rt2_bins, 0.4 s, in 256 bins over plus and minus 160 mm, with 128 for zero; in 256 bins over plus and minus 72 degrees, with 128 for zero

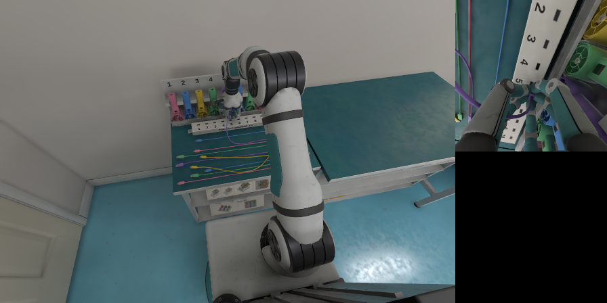R 689 40 65, 0 1 -100, 82 -57 -1, 7, tips 0 -11 143, 12 -6 144, 6 8 143, -8 11 144, -9 -4 143. Base. Head -10 56. Camera 14 175 756, 55 -10 -83, -17 -99 0

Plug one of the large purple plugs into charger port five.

0 126 128 129 128 128 128 255 128 128 128 128 128 128 128 128 128 128 128 128 128 128 128 128 128 128 128 128
